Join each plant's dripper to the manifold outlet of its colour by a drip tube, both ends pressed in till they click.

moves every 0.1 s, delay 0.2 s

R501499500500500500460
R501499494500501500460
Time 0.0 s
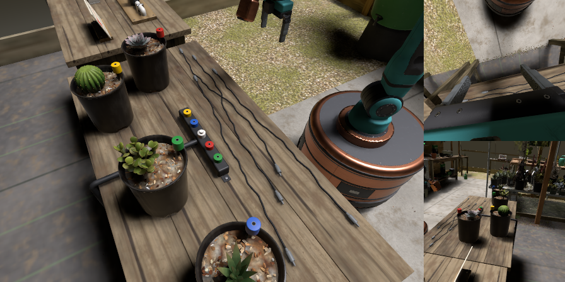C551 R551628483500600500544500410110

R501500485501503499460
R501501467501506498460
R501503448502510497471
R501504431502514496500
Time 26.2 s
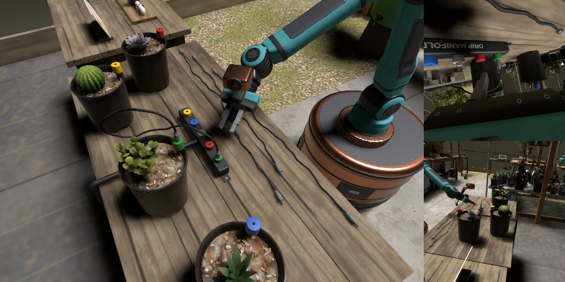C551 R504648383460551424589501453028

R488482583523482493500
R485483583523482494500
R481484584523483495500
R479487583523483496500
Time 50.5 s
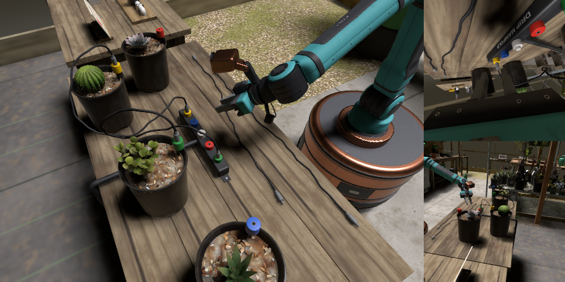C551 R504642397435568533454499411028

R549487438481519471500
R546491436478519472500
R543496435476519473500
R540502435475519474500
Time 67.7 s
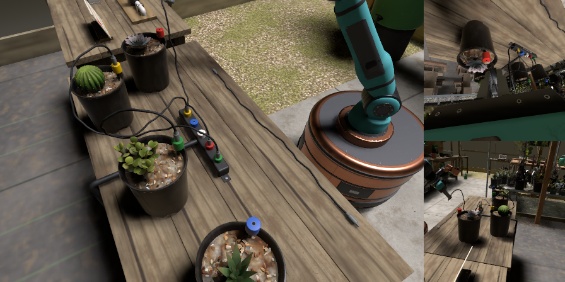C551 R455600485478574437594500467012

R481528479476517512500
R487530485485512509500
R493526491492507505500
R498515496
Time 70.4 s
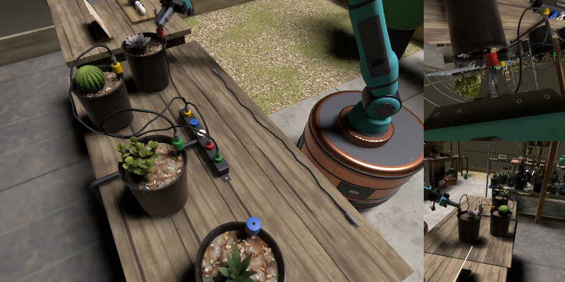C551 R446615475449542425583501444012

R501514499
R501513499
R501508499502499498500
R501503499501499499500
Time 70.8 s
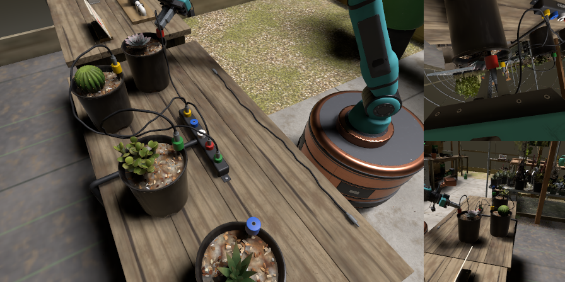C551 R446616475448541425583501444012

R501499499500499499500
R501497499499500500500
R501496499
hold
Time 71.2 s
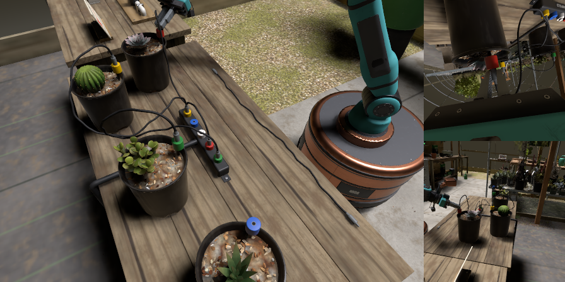C551 R446616475449541424583501444012

hold
R501496499500500501516
hold
hold
hold
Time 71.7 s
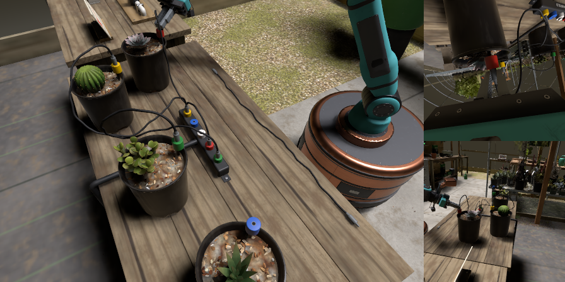C551 R446616475449541424583500444020

R503497501
R507495506500500499500
R513491514502499498500
R525487526508495495500
R536486536515491492500
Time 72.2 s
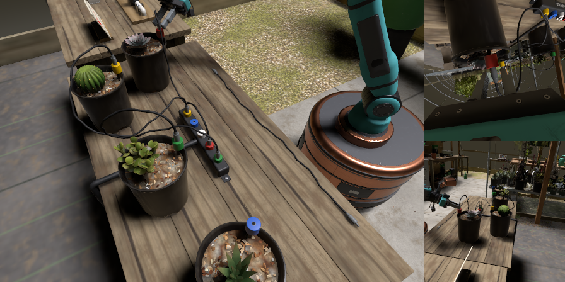C551 R446615476449541424583500444028

R544489537523486488500
R546495534528484486500
R546502525532482486500
R545508518533481487500
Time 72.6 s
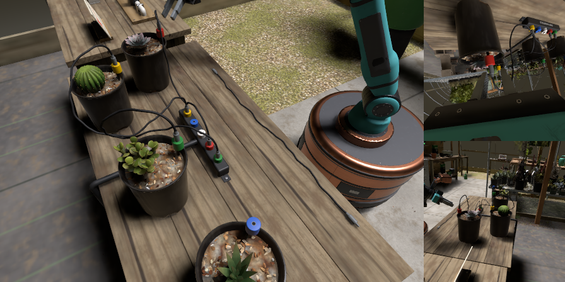C551 R456612485459554427587501451028

R545513511534480489500
R545518505535479491500
R544525499535479493500
R542531494535479495500
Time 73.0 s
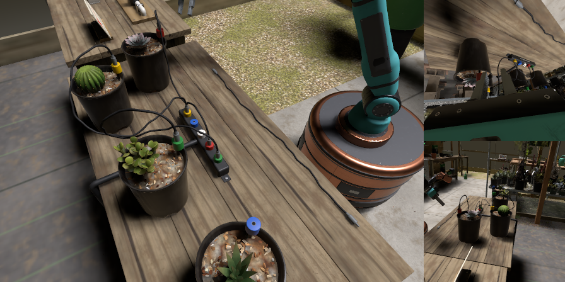C551 R470614492482582445596501470028

R538537490534479497500
R535541488534478499500
R531544487534478501500
R527547487534478503500
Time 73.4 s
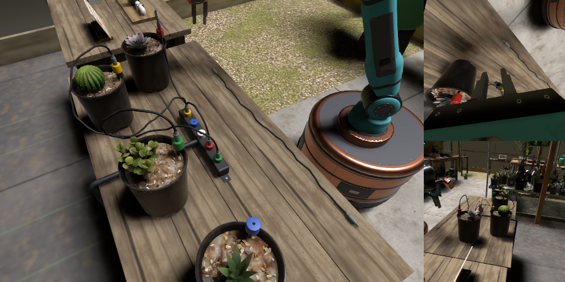C551 R484624491497597478600501494028

R523551488533479505500
R519555489530480507500
R515555491525484507500
R511551493519488506500
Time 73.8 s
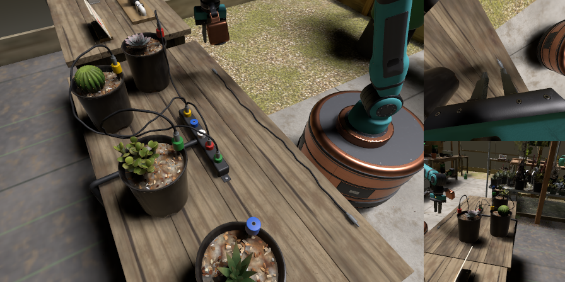C551 R493642487495598520598500521028

R507541495512493504500
R504529497
R502515498
hold
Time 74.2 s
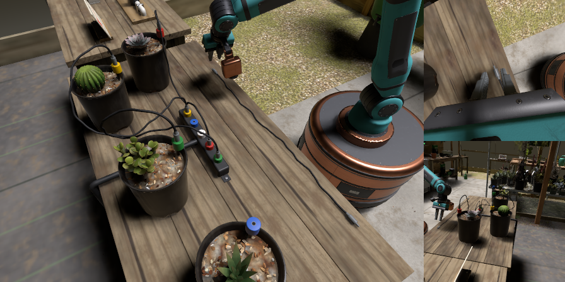C551 R496657485486592538594500534028

hold
R501499500500500500500
hold
hold
R501506499500495500500
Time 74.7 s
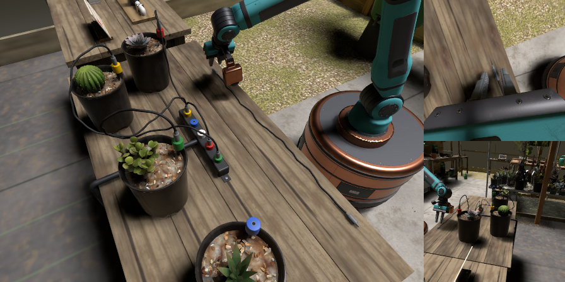C551 R496661484485591539594500535028

R501515499500490500500
R502523499500488500500
R502526499500489501500
R501522499500492501500
R501517499
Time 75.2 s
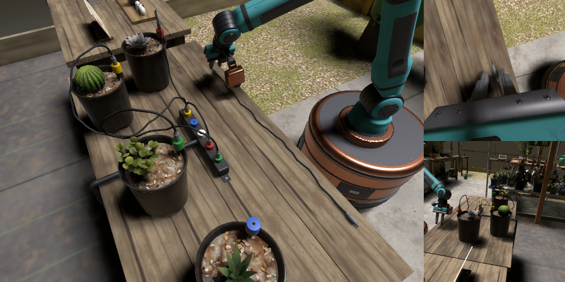C551 R496666484482591538590500544028

hold
hold
hold
R501501500500500500472
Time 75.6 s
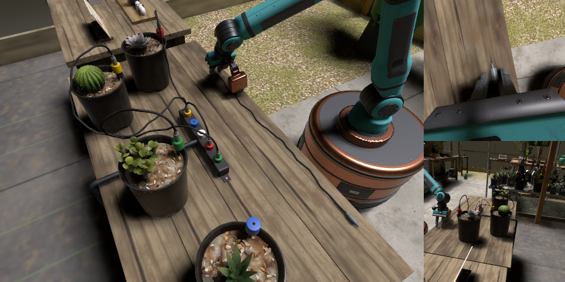C551 R496672484479591537588500548028

hold
hold
hold
hold
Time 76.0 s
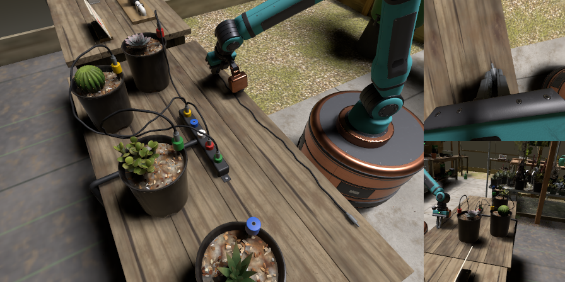C551 R497672484479591537587500549012

hold
R501492499498500499500
R501480498496501498500
R501459494491503495500
R502440487486507493500
R502429477480511490500
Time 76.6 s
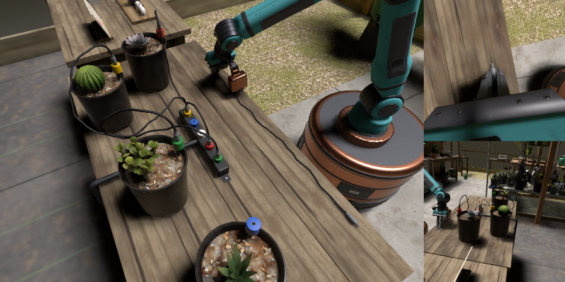C551 R496670484480591536587500548012

R502427467475516489500
R501432458472520489500
R500439450470522490500
R500447444469524492500
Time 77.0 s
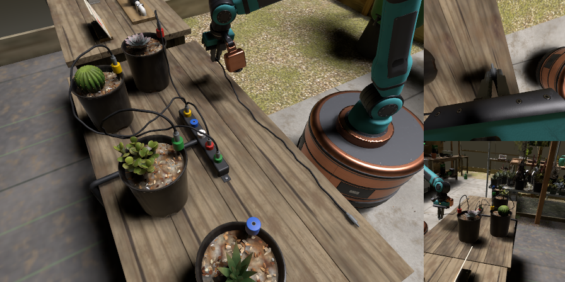C551 R496648476494599515593500536012

R499454439468525494500
R498462435467525496500
R497469432465524499500
R495477429464523501500
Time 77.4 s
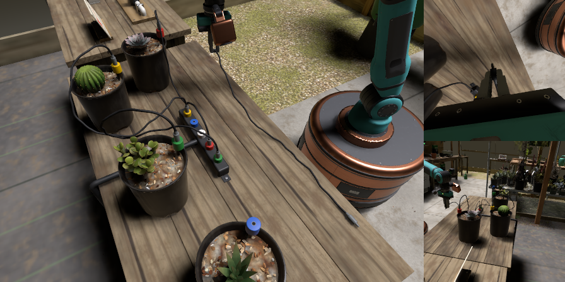C551 R496631459501598482600500510012

R494485428464523503500
R491496429465523506500
R489507432466523508500
R487520439467524510500
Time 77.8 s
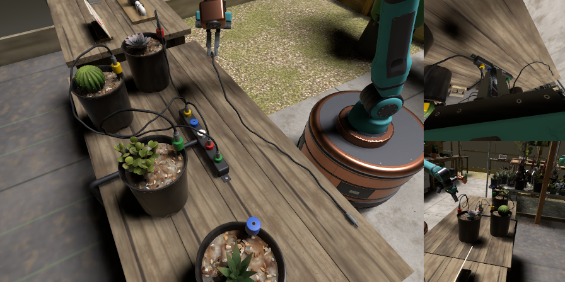C551 R494625439493587451599501487012

R485532445470525511500
R482545451474524511500
R480553455479520510500
R479553459486514507500
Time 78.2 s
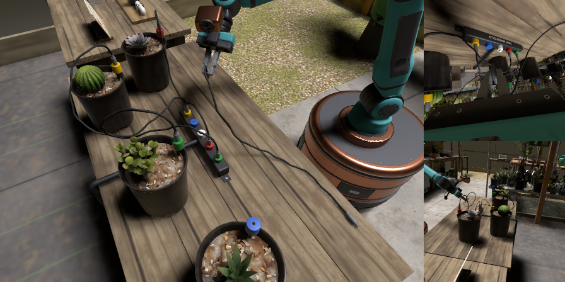C551 R489629418470562427592501462012

R479548463491509505500
R483535470
R488521478
R493509487
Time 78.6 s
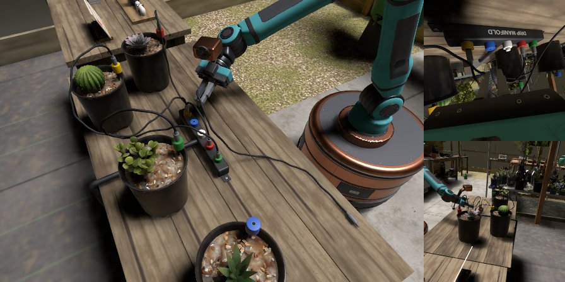C551 R481647403450543424584500445012

hold
hold
hold
hold
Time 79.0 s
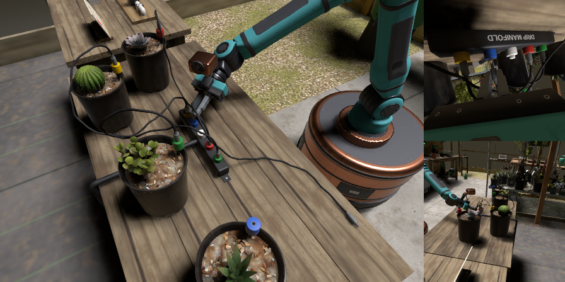C551 R478651399449542425583500444012

hold
hold
hold
R502502500
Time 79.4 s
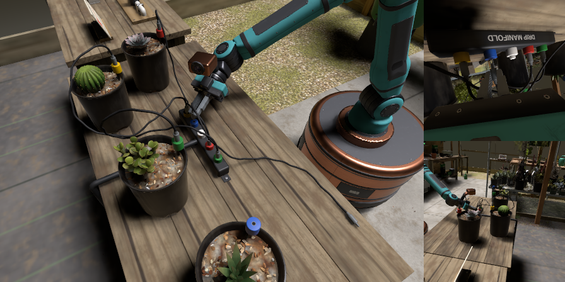C551 R478651399449542425583500444012

R502505500
R502510500
R501511500
R501508499
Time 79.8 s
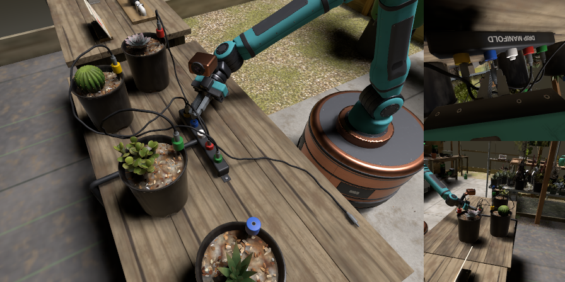C551 R478652399449542425583500444012

hold
hold
hold
R501506499502500499500
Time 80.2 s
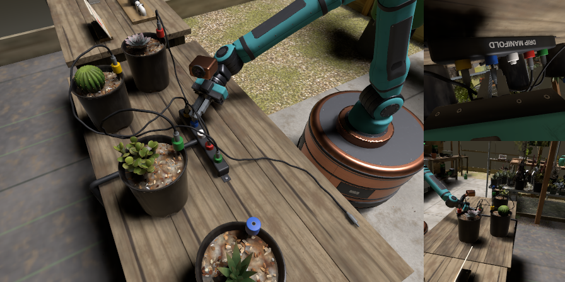C551 R478655399449541424583500444012

R501510499502500498500
R501514499503500498500
R501516499503500498500
R501517499
R501518499
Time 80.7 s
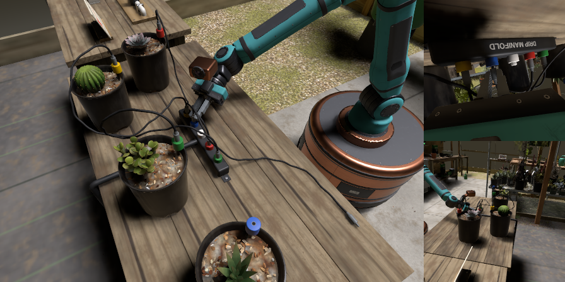C551 R478655399449542425583500444012

hold
R501513499
R501509499502500498500
R501503499501500499500
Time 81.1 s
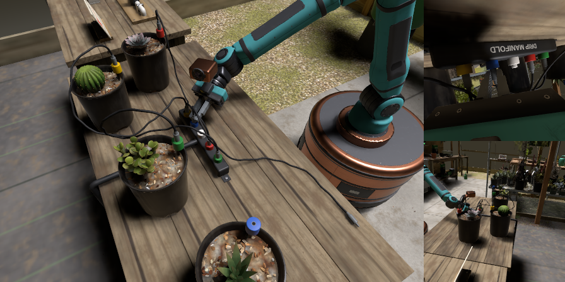C551 R478657399449541425583501444012

R502500500500500500500
R502497500
hold
hold
hold
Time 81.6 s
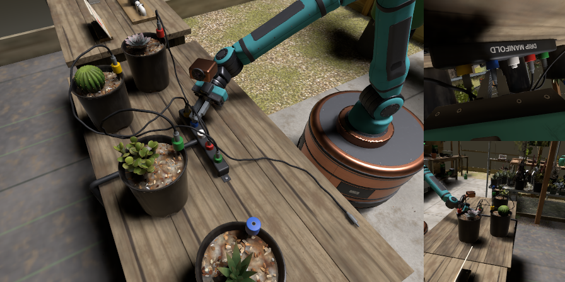C551 R478657399449541425583500444012

hold
R502497500499500500516
hold
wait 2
R503497503
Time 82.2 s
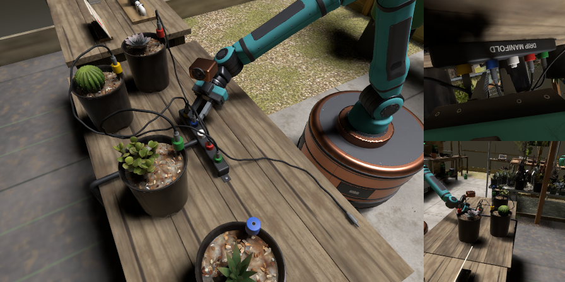C551 R478656399449541424583500444028

R508493509501500500500
R517486518505501498500
R529477527510502494500
R538471530516504490500
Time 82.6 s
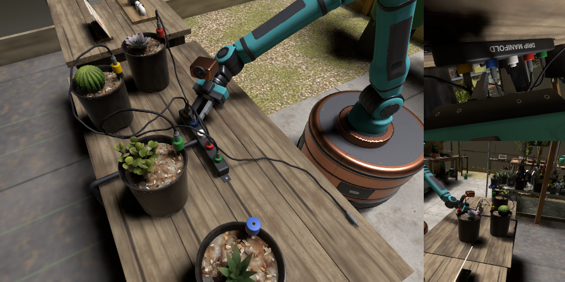C551 R479656400449541424583500444028

R544470525519506486500
R544473517521508485500
R542476508521510484500
R542478501520512484500
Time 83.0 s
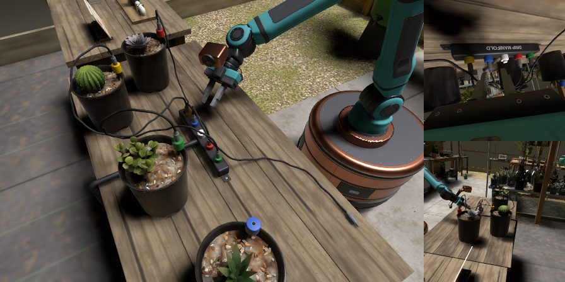C551 R493647409453562437580499440028

R542479494519514484500
R544480487518516484500
R546481480517518484500
R549483473515521484500
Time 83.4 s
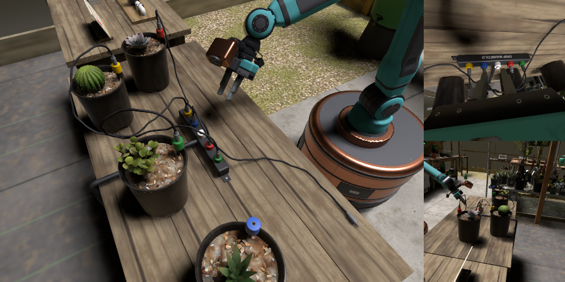C551 R507640408459581458570499429028

R551484466513523484500
R553486460511525484500
R553487455509526484500
R553489452507528484500
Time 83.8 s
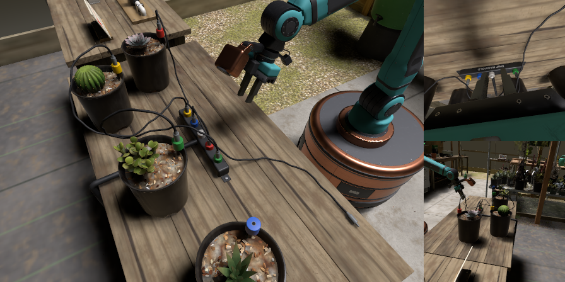C551 R520636399466592478554500416028

R553492449506528485500
R553495446504529485500
R553497444503530485500
R552500442501531484500
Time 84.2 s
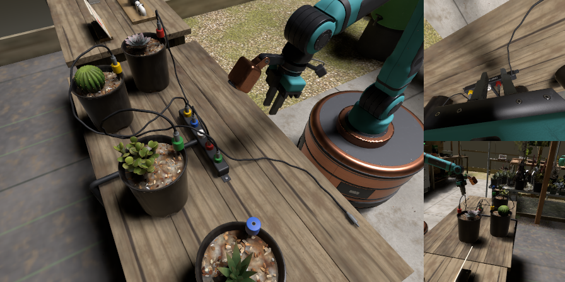C551 R537632383479598494526500403028

R552502442500531484500
R551506441498531484500
R550509441497532484500
R549513442495532484500
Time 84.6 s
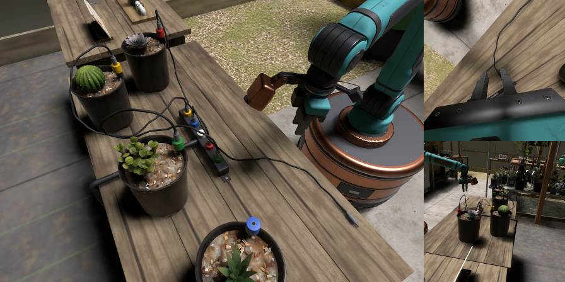C551 R553633364494600501491500400028

R547517443494533484500
R546520444492533485500
R545524444491533485500
R544529446489532485500
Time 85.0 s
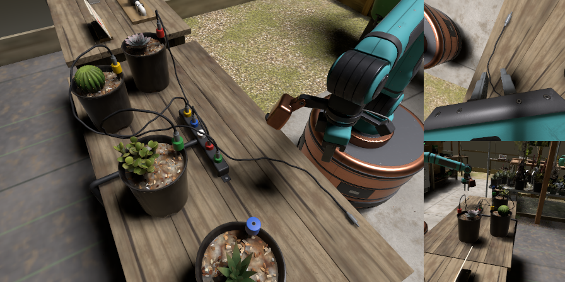C551 R570638343512599494452500412028

R541535448488532486500
R536540454487529488500
R528543463488524490500
R519540475490517493500
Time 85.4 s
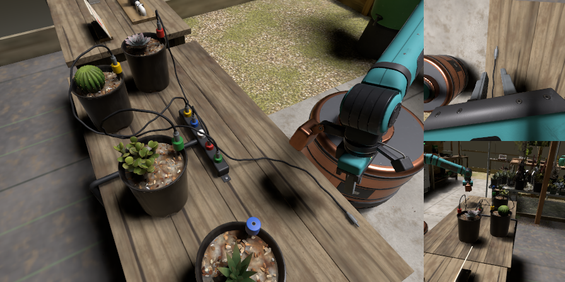C551 R582647327520596479427500431028

R510532486
R504521494496505498500
hold
hold
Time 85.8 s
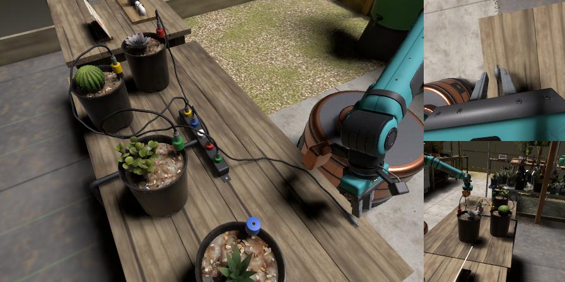C551 R589660318522591466416500446028

R500500501
hold
hold
hold
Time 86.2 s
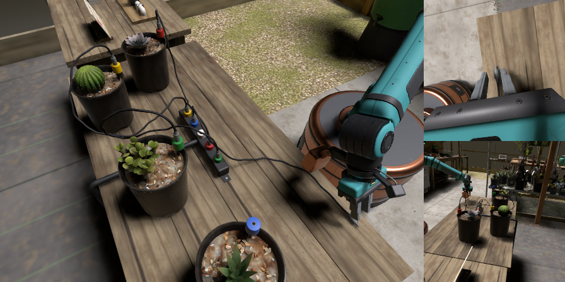C551 R589662318522591465415500447028

hold
R500498503
hold
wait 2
R500499501
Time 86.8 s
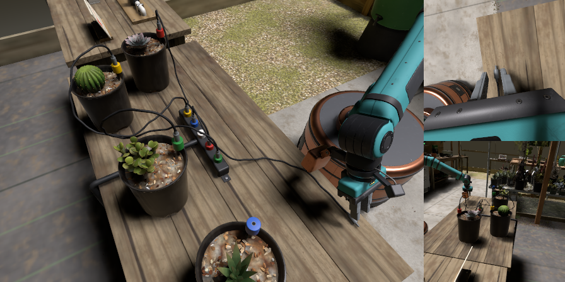C551 R589662319522591465415500447028

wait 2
R499506502500504500500
R498514502500508500500
R498522503500510500500
R498525502500509500500
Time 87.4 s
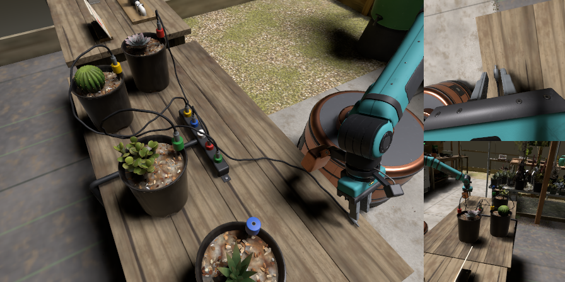C551 R588664319521591464414500449028

R499522502500506500500
R500516501
R500508501
hold
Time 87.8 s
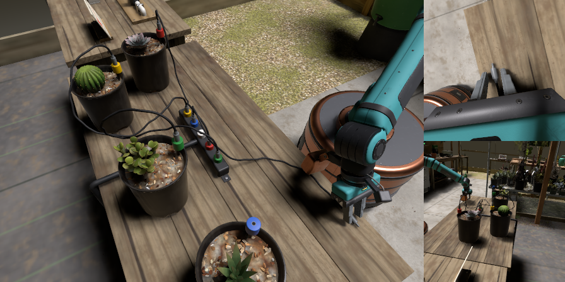C551 R588671319518591462410500456028

R501501501499500500472
hold
R500501501
hold
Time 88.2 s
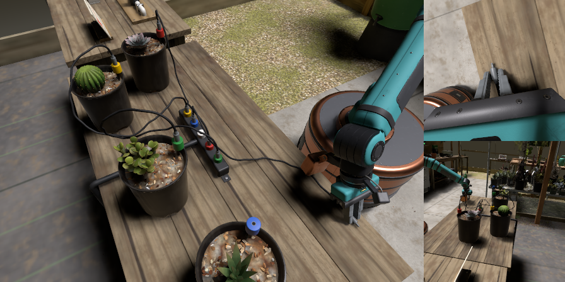C551 R588672319518591462410500457013

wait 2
R499492500501500501500
R498481500503499502500
R493461498507496504500
R488443497512492507500
R480432494516487510500
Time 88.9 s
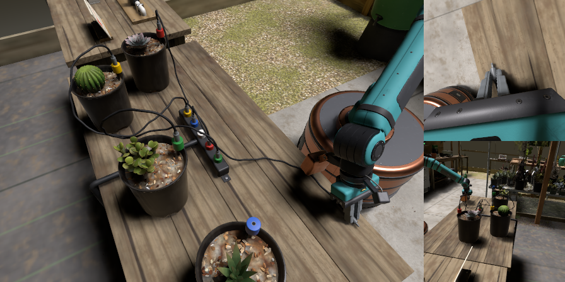C551 R587669319518591464410500456012

R473428492519484512500
R467428490520482514500
R463430489521480516500
R460432488520479518500
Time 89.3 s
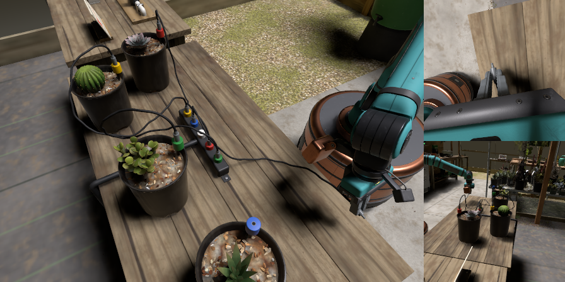C551 R581648317511598482417499444012

R458435487520478520500
R454437486518478521500
R451439484518477523500
R447443483516477524500
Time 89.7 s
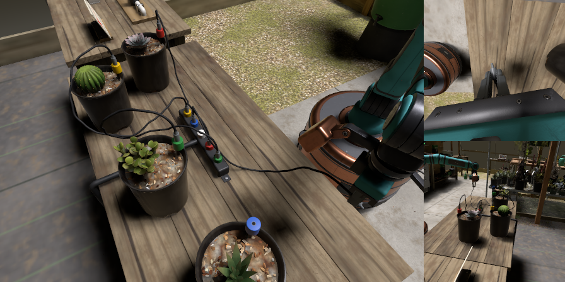C551 R569629313496600503430500428012

R443447482515477526500
R440453481513477527500
R438459479512477529500
R437470479510477531500
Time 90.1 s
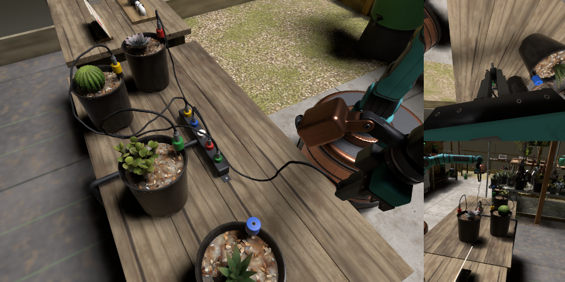C551 R553611308469593518451500413012

R437480480509477533500
R440494482507478534500
R445506484505479534500
R455520486503481530500
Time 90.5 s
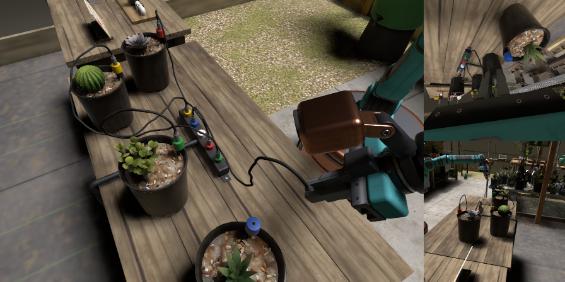C551 R532600301436575517474500403012

R465529489502484525500
R478530493501489516500
R487526497500494509500
R495515500
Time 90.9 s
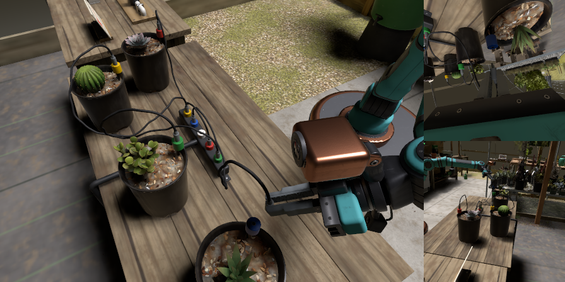C551 R516604297413548505495500400012

R498507501
hold
hold
hold
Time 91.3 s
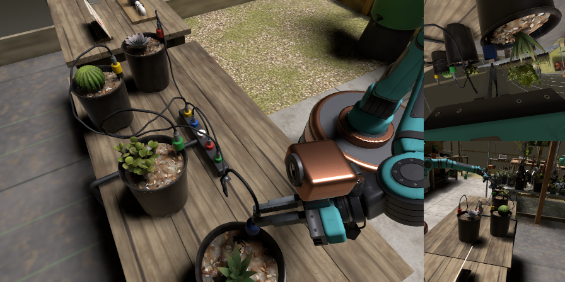C551 R513611296409541500500500400012

hold
hold
hold
hold
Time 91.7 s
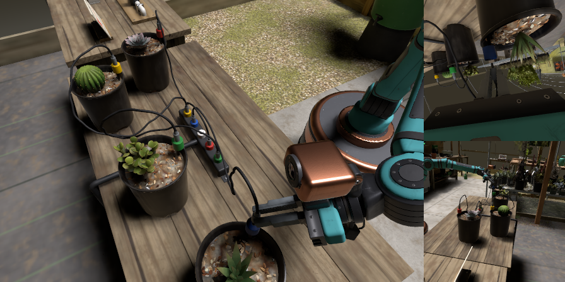C551 R513611296409541500500500400012

R500500502
R500503502
R500507502
R500510501
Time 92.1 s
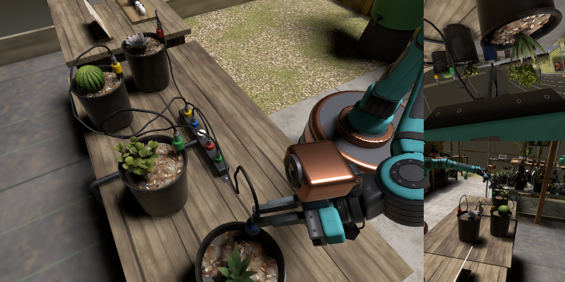C551 R513611296409541500500500400012

R500508501
hold
hold
hold
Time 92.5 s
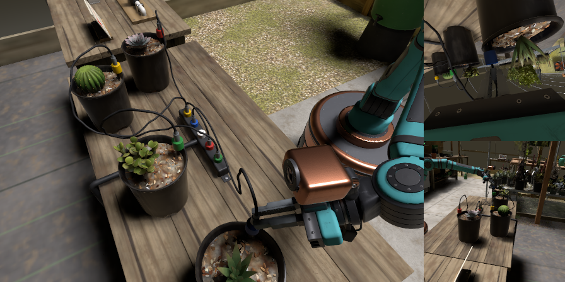C551 R513614296409541500500500400012

hold
hold
hold
hold
